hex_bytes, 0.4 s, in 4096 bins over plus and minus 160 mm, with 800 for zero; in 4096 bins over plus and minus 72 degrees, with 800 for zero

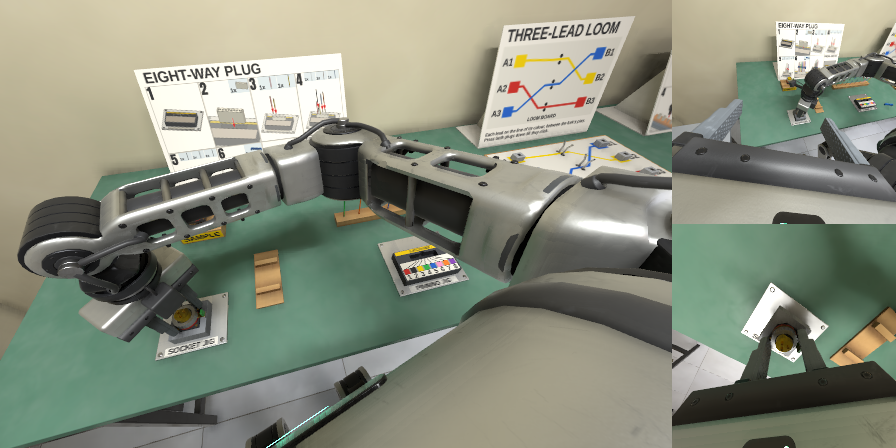R -246 396 138, 0 100 0, 46 0 89, 38. L -373 58 -90, 7 51 86, 99 8 -12, 110. Base. Head -29 50. Camera 444, 0 77 64, 100 0 0

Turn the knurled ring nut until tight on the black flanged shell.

8028038028097FF29B8FC800800800800800800000800800800800800
